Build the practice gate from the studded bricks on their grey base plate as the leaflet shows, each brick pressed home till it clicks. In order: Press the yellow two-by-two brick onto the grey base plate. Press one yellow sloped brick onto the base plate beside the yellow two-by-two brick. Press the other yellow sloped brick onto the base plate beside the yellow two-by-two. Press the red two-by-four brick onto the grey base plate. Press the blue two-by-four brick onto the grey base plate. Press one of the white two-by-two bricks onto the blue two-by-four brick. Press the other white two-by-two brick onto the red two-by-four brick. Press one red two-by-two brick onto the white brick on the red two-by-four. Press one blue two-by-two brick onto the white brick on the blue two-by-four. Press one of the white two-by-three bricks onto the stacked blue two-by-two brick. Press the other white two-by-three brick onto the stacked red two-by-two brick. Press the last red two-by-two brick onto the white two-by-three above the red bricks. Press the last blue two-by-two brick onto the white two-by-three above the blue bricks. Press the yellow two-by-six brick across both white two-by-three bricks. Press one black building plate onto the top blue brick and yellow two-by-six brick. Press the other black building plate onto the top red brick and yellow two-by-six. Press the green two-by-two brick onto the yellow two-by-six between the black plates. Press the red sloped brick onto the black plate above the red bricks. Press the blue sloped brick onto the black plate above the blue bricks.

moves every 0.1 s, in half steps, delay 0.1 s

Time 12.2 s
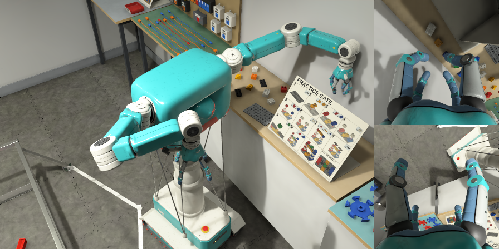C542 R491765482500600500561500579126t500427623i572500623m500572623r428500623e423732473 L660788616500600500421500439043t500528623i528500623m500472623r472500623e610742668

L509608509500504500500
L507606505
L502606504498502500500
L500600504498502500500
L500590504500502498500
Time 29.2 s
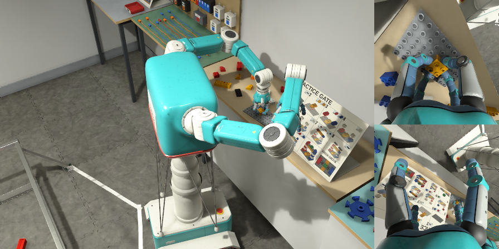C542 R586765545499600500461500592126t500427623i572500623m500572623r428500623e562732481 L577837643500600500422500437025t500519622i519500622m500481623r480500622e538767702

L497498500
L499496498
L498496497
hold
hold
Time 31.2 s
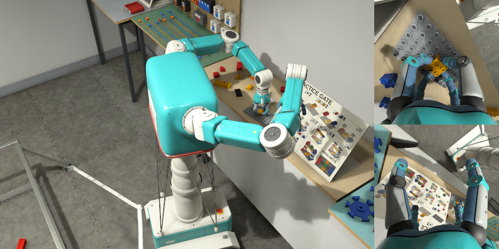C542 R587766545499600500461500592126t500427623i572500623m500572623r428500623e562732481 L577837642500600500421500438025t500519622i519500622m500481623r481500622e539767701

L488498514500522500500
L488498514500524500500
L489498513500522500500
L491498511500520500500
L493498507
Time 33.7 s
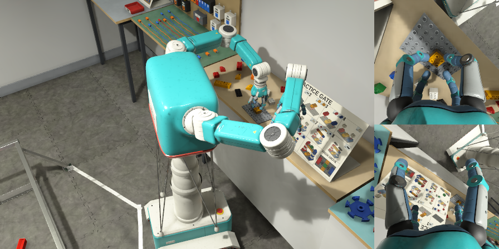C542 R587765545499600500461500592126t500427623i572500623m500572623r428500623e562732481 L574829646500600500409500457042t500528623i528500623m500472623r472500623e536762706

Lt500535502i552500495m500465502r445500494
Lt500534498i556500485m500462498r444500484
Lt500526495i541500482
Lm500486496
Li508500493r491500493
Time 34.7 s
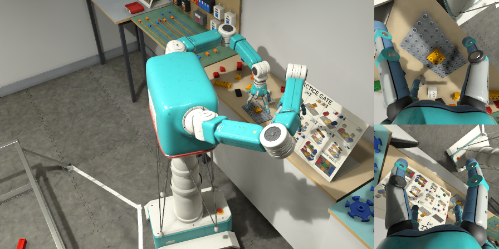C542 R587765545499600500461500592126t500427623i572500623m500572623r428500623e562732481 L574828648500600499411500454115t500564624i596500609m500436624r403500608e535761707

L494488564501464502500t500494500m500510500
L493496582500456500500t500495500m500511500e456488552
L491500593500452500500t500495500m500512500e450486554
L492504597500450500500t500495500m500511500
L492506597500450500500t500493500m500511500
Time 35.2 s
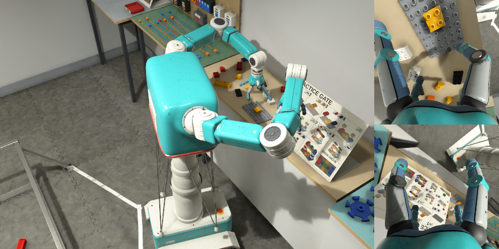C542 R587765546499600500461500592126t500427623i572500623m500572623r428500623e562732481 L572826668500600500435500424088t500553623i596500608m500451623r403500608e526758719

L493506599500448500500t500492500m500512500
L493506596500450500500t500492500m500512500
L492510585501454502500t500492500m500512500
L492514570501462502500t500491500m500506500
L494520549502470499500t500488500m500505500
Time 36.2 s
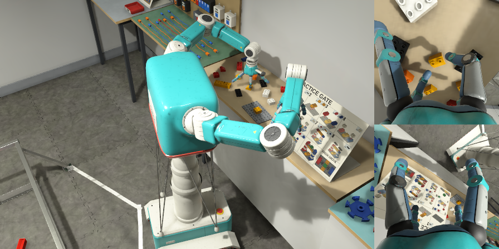C542 R587765545499600500461500592126t500427623i572500623m500572623r428500623e562732481 L570833699500600500489500401042t500530623i595500610m500474623r405500610e509759732

L499498498t500499500i503500497r497500497
L497504500500510500500i503500497r497500497
L497510500500518500500i503500497r497500497
L497516500500516500500i502500498r498500498
L497520500500512500500i502500498r498500498
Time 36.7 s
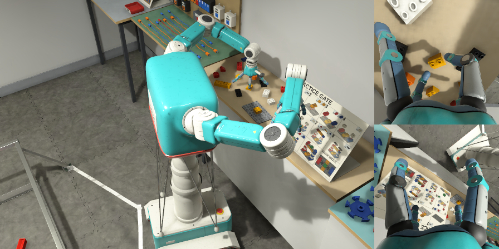C542 R587765545499600500461500592126t500427623i572500623m500572623r428500623e562732481 L570835699500600500480500402044t500529623i594500611m500471623r406500611e509760732

L497514500
hold
Li502500498r498500498
hold
Lt500496500i504500497m500505500r497500497
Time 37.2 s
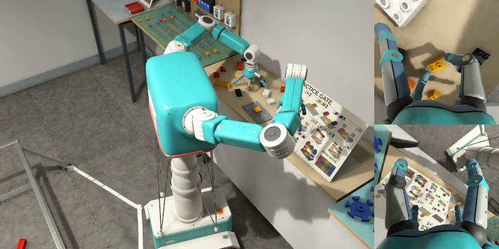C542 R587765545499600500461500592126t500427623i572500623m500572623r428500623e562732481 L569838699500600500477500403044t500529623i593500612m500471623r407500612e509761731

Lt500495500
Lt500495500m500505500
Lt500495500m500505500
Lt500495500m500505500
Lt500495500m500505500
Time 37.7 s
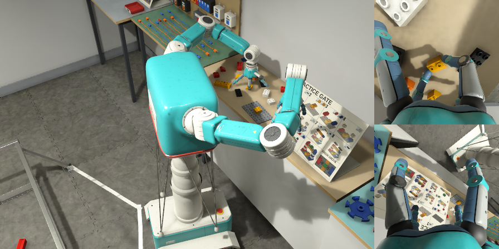C542 R587765545499600500461500592126t500427623i572500623m500572623r428500623e562732481 L569838699500600500477500403032t500522623i596500609m500477623r408500612e509761732

Lt500496498m500507497
Lt500487493i497500503m500521489r499500499
Lt500479487i495500504m500531479r501500501
Lt500477486i495500504m500532478r504500503
L500494500i495500504m500532479r504500503
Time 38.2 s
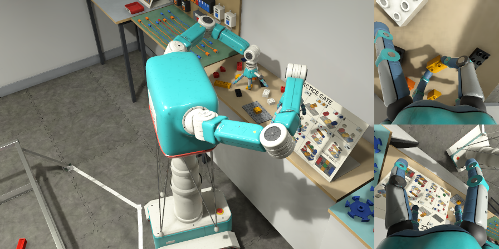C542 R587765545499600500461500592126t500427623i572500623m500572623r428500623e562732481 L569838699500600500477500403026t500520622i593500611m500480622r409500613e509761732

L499482498500498500500i495500504r504500503
L498466494500494500500i495500504r505500503
L496454478500484500500i494500504
L497452455500474500500
L494464430500468500500i496500502r504500502
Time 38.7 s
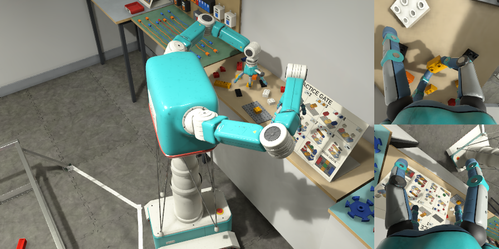C542 R587765546499600500461500592126t500427623i572500623m500572623r428500623e562732481 L569831696500600500485500401026t500519622i586500617m500480622r416500618e509759732

L491478410500464500500i496500502r505500503e538492477
L491488403500462500500i495500503r505500503
L490494401500460500500i495500503r504500502
L490496401500460500500
L490498401500460500500
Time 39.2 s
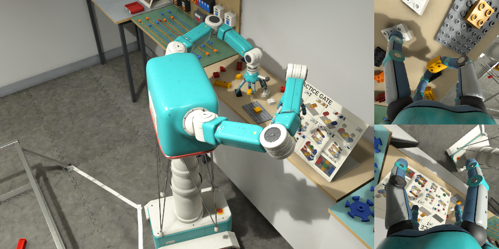C542 R587765546499600500461500592126t500427623i572500623m500572623r428500623e562733481 L567827671500600500520500402026t500519622i579500621m500480622r422500621e519758725

L491498403500460500500
L491500405498462501500r502500500
L492508414500466500500
L493518429500470500500
L494526455499476498500
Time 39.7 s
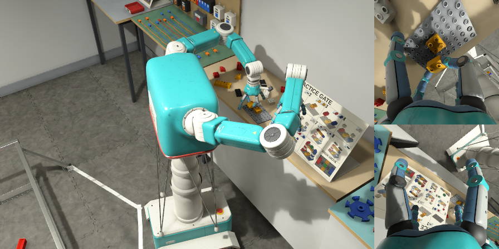C542 R587765545499600500461500592126t500427623i572500623m500572623r428500623e562733481 L565829646500600501552500415026t500519622i578500621m500480622r425500622e533762711

L496528478499486498500
L497516492500494500500
L499502498500498500500
hold
hold
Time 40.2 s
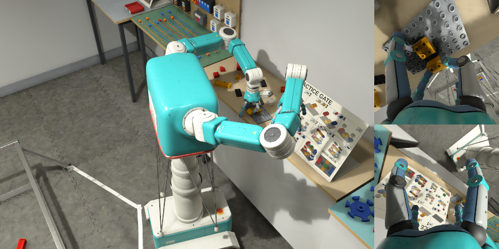C542 R587765545499600500461500592126t500427623i572500623m500572623r428500623e562733481 L565833642500600500560500420026t500519622i578500621m500480622r425500621e536766706

L506504505
L513510511499502498500
L510510510
L504504505
L500502500
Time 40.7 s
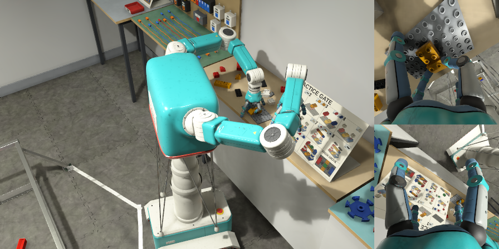C542 R587765546499600500461500592126t500427623i572500623m500572623r428500623e562733481 L567836644501600500559499419026t500519622i578500621m500480622r425500621e535767707

L499506498
L499510498502500499500
L497512500
L497514500
L497516500
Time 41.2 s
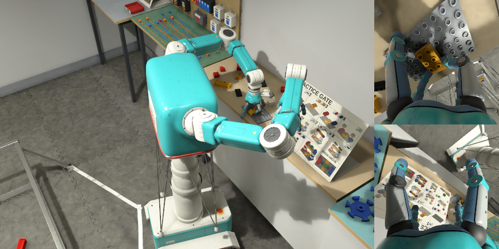C542 R587765545499600500461500592126t500427623i572500623m500572623r428500623e562733481 L567837643502600500559499419025t500519622i578500621m500480622r425500621e536768707

hold
hold
hold
L497506500500500500500t500489495m500518492
L497500500t500501500m500501500
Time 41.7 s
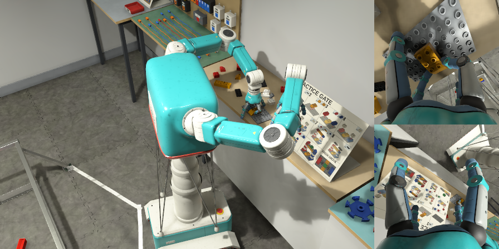C542 R587765545499600500461500592126t500427623i572500623m500572623r428500623e562733481 L567837643502600500559499419025t500519621i578500621m500480622r425500621e536768707

L499500498t500501500m500499500
L499500498t500502500m500498500
Lt500503500m500497500
L498494501t500505500i505500497m500496500r494500497
L498478501500498500500t500505501i510500494m500495501r490500495
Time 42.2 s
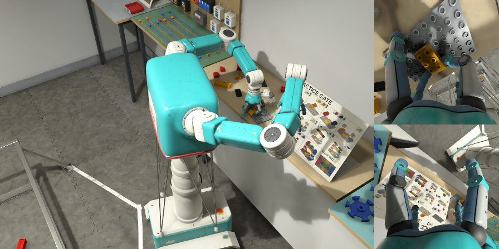C542 R587765545499600500461500592126t500427623i572500623m500572623r428500623e562733481 L567837643502600500559499419033t500523622i578500621m500476622r425500621e536768706

L498460504499492498500t500504501i511500493r485500492
L496456528499474498500t500503501i511500493
L491462556497454500500i509500493r489500492
L488476578496440501500i507500494
L487488591496434501500i505500496
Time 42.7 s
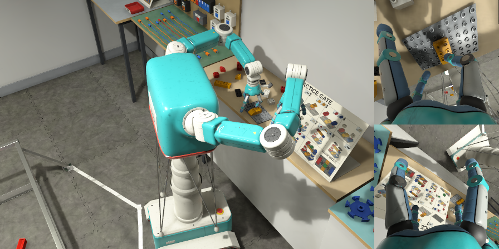C542 R587765546499600500461500592126t500427623i572500623m500572623r428500623e562733481 L566829652503600499577497437042t500528623i592500612m500472623r407500612e532763713

L486496597496432501500
L486498597496430501500r499500499
L486498597494432499500r499500499
L485496595494432499500e430484543
L485498595496432501500e431482538
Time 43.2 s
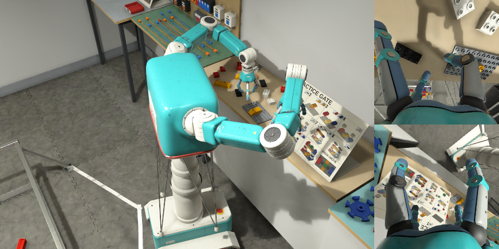C542 R587765546499600500461500592126t500427623i572500623m500572623r428500623e562733481 L563828678505600496600495497043t500528623i596500609m500472623r404500609e513761729

L486498597496432501500e432484532
L486498597496432501500e434482528
L486498597496432501500
L486498597496432501500
L488496595497432500500
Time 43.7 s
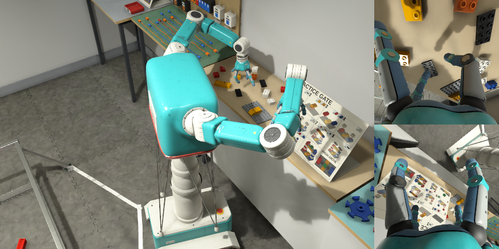C542 R587765545499600500461500592126t500427623i572500623m500572623r428500623e562733481 L559828704507600495581497559043t500528623i596500609m500472623r404500608e495756738

L487502588497438500500
L489508577497444500500
L491514556497456500500
L492518533497470500500
L496510515499484498500
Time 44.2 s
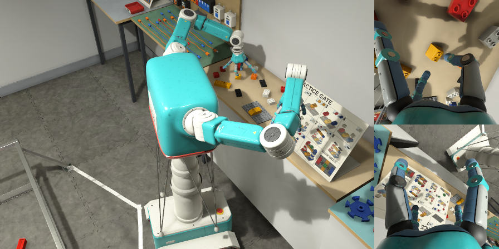C542 R587765546499600500461500592126t500427623i572500623m500572623r428500623e562733481 L556831724510599496542500591043t500528623i596500609m500472623r404500608e484754740

L498502504500496500500
hold
hold
hold
hold
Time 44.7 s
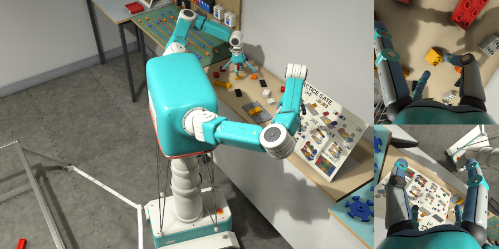C542 R587765546499600500461500592126t500427623i572500623m500572623r428500623e562733481 L556832726510599496538500593043t500528623i596500609m500472623r404500608e484755740

L497508500500498500500
L494520499500494500500
L494526499
L496524501
L497514500
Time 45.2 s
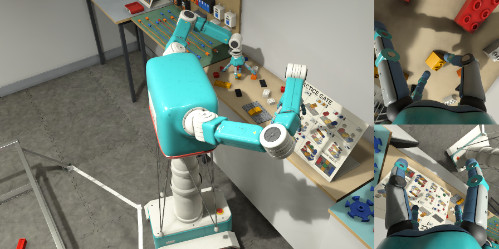C542 R587765546499600500461500592126t500427623i572500623m500572623r428500623e562733481 L555837726510599496536500593043t500528623i596500609m500472623r404500608e484757740

hold
L500498500
hold
Lt500496500m500505500
hold
Lt500495500m500506500
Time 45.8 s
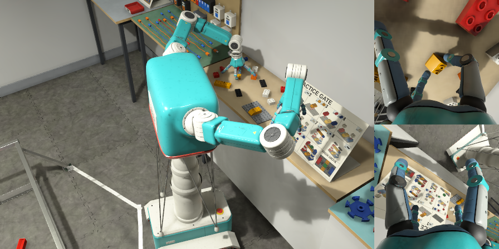C542 R587765546499600500461500592126t500427623i572500623m500572623r428500623e562733481 L556838726510599496536500593039t500526623i596500609m500474623r404500608e484758740

Lt500496500m500506500
Lt500496500m500506500
Lt500496500m500506499
Lt500496499m500508497
Lt500487493i498500502m500520489r503500503
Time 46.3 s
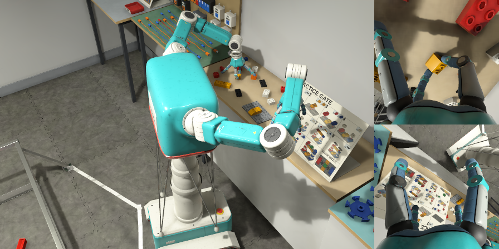C542 R587765545499600500461500592126t500427623i572500623m500572623r428500623e562733481 L556838726510599496536500593029t500522624i596500609m500479624r404500608e484758740

Lt500478487i495500504m500531479r505500504
Lt500477486i493500505m500533478r505500504
L499494498t500477486i494500504r505500504
L499482498500504500500i495500504r505500504
L501470494500512500500t500478487i494500504r505500504
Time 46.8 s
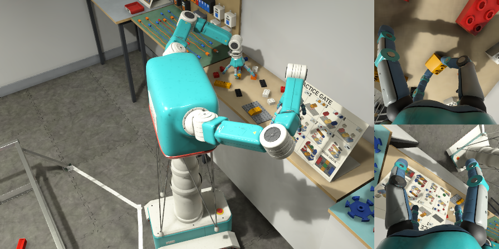C542 R587765546499600500461500592126t500427623i572500623m500572623r428500623e562733481 L555837726510599496536500593025t500520622i589500614m500481622r409500613e484757740

L508466477500528500500r506500504
L514472458500544500500i494500504r506500504
L520480443500556500500i494500503r505500503e533500494
L523486434500562500500i494500503r505500503e541502492
L524490428500564500500
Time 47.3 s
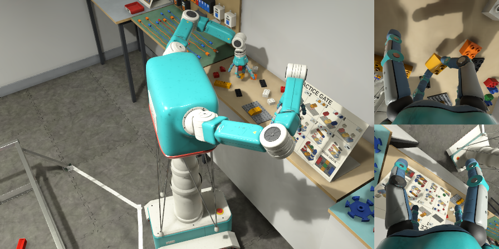C542 R587765546499600500461500592126t500427623i572500623m500572623r428500623e562733481 L559831716508599493567500574025t500520622i581500619m500481623r417500619e488756740

L524494428500564500500i496500502r503500502
L526494430499564498500
L526494430499564498500
L524494428500566500500r500500499
L526494430502564499500
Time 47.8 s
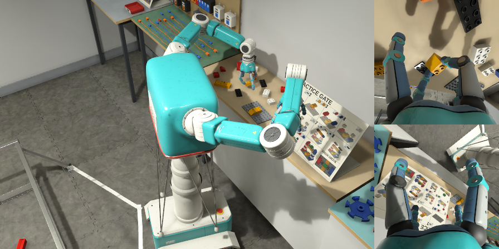C542 R587765546499600500461500592126t500427623i572500623m500572623r428500623e562733481 L566830696502599489598500521025t500520622i576500622m500481623r421500621e502760735

L526496430502564499500
L524494428500564500500r503500501
L524494428500566500500
L526494427499566498500
L524494428499564498500
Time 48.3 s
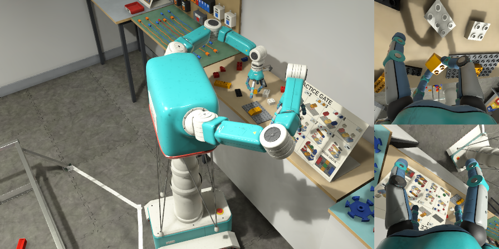C542 R587765546499600500461500592126t500427623i572500623m500572623r428500623e562733481 L574829677496599491592500460025t500520622i576500622m500481623r423500621e518763726

L524494428500564500500
L526496430500564500500
L524498431500564500500
L521504438500558497500
L517512445500552497500
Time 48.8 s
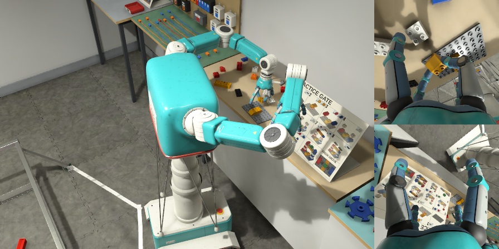C542 R587765545499600500461500592126t500427623i572500623m500572623r428500623e562733481 L581829657491599494553500415025t500520622i576500622m500481623r424500621e533766711

L511518465499538498500
L504520482500524500500
L500514493500512500500
hold
hold
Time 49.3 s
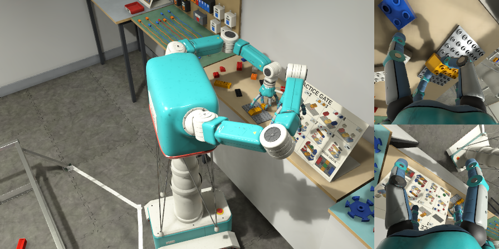C542 R587765546499600500461500592126t500427623i572500623m500572623r428500623e562733481 L583834651490599497529500404025t500520622i576500622m500481623r424500621e538769703

hold
L490502497500494500500
L482508496500492500500
L485508496500494500500
L492504499
L496504498
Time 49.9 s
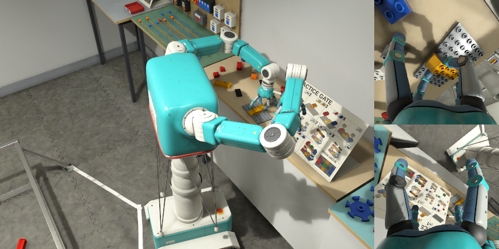C542 R587765546499600500461500592126t500427623i572500623m500572623r428500623e562733481 L581835650490599496533500406025t500520622i576500622m500481623r424500621e537770704

L499506498
L500508500
L500512500
L500516500501500502500
L498518501
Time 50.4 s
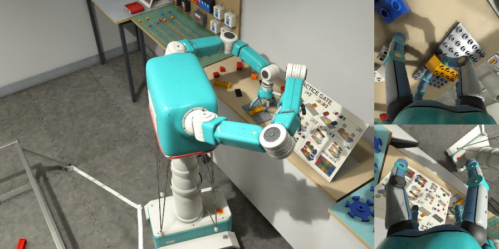C542 R587765545499600500461500592126t500427623i572500623m500572623r428500623e562733481 L581837650490599496533500406025t500519622i576500622m500481622r424500621e537770703

hold
L498512501498500501500
hold
hold
L498506501t500489495m500518492
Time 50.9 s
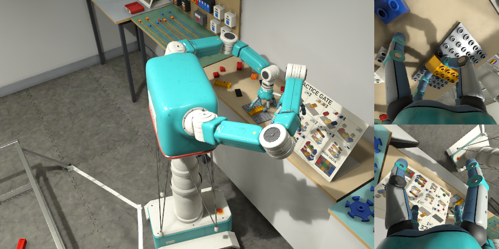C542 R587765545499600500461500592126t500427623i572500623m500572623r428500623e562733481 L581837650489599496533500406025t500519622i576500622m500481622r424500621e537771703

L500500500t500499500m500501500
L500500500502500499500t500501500m500499500
L500500500t500502500m500498500
Lt500503500m500497500
L497494500t500505500i506500497m500494500r494500497
L497480500t500505500i512500493r487500493
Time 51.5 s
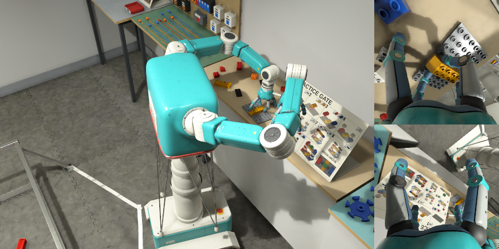C542 R587765545499600500461500592126t500427623i572500623m500572623r428500623e562733481 L581837650490599497533501406031t500523622i576500622m500478623r424500621e537771703

L500466500t500503500r486500492
L500462500t500501501i511500493r487500491
L497464500i509500493r491500493e501474504
L497476500i508500494
Li506500495
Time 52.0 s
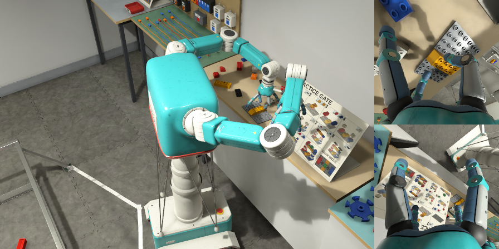C542 R587765546499600500461500592126t500427623i572500623m500572623r428500623e562733481 L581830650490599497533500406041t500527623i590500613m500473623r407500611e538766704

hold
Lr499500499
Lt500501500
Lt500507502i497500502m500493502r502500502
Lt500520504i490500508m500479504r510500508
Lt500534502i482500512m500464502r518500512
